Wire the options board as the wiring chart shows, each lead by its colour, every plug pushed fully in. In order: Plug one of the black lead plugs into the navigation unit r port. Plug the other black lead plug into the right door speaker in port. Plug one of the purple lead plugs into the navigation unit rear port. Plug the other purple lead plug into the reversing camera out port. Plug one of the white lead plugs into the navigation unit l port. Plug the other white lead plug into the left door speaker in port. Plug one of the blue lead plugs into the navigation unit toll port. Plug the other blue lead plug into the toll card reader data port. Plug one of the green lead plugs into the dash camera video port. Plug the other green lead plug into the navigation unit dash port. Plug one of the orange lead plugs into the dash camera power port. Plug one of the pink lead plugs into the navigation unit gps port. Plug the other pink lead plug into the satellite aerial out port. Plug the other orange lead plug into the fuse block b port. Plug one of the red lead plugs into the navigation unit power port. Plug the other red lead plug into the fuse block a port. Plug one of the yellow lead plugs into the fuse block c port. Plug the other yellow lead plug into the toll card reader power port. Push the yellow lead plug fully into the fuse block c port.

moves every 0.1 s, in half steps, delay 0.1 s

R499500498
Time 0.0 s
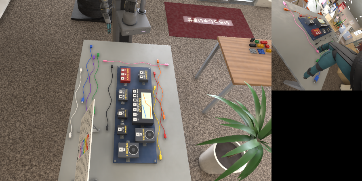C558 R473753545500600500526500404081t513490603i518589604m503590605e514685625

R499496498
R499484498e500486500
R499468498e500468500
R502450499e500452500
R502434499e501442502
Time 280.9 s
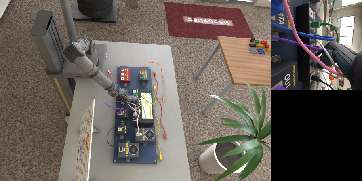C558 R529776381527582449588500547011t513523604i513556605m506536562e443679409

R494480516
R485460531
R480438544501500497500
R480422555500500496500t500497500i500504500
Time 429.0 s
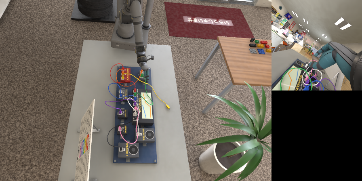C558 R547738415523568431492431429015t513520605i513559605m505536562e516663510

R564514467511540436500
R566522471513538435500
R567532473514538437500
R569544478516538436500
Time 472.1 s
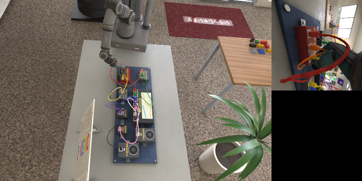C558 R507779446519576438596499528001t512531604i513550606m505538553e486673502

hold
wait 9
R495506498t506529485i508465480
R497502499t504519492i505476489m500500503
Rt502500499i501496497m500498505
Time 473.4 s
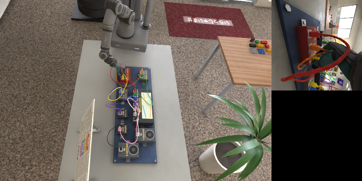C558 R507779446519576438596499528000t511531603i513551607m505538553e485674502

Rt502492501i500504499m500499508
Rt502492501i500504499
Rt501492501i500503499
Rt500497500i500502499m500500502
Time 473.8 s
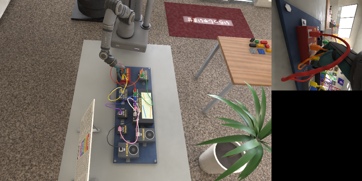C558 R506779446518577438596499528008t513526604i513555606m506536560e486673502

R501496502t500498500i500503500
R499480507t500497500
R495456513
R494428516t500498500
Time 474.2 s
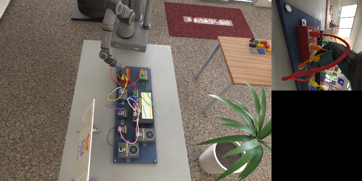C558 R506779447518577438596500528013t513522604i513558605m506536562e486673502

R492406517t500497500i500503500
R487392510t500492500i500508500
R479386503500500500500t500488500i500512500
R460394489
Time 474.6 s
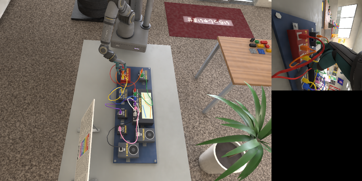C558 R505767449518577438596500528019t513517604i513562605m506536562e490666510

R441404476
R424418466
R416430458
R421444460
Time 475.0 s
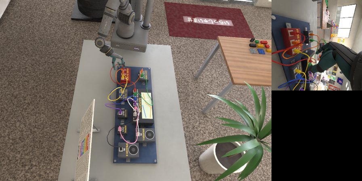C558 R498752447518577438596500528033t513508604i513571605m506536562e493661517

R435458467
R455472478
hold
hold
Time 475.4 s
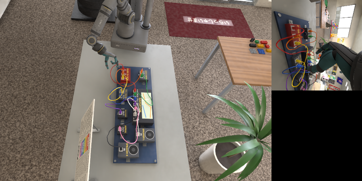C558 R488744442518577439596500528033t513508604i513571605m506536562e490663515

hold
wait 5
R502500499
hold
hold
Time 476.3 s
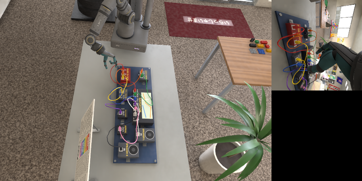C558 R487743441518577438596500528033t513508604i513571605m506536562e490663515

hold
hold
hold
hold
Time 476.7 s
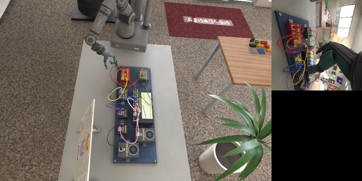C558 R487743441518577438596500528033t513508604i513571605m506536562e490663515

hold
hold
hold
hold
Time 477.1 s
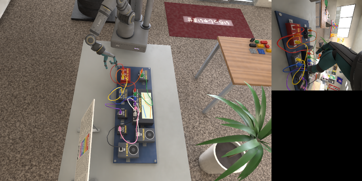C558 R487743441518577438596500528033t513508604i513571605m506536562e490663515

done
